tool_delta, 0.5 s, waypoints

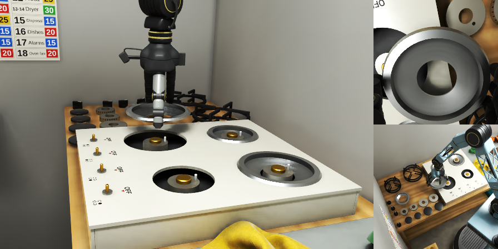R -64 252 938, 0 100 3, -5 -3 100, 152, tips 0 -96 174, 30 93 177, 0 97 174, -30 92 177. Camera 365, 1 30 95, 100 -4 0

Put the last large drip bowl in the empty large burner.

R508401507501500500500t500512505i500495502m500490504r500497502
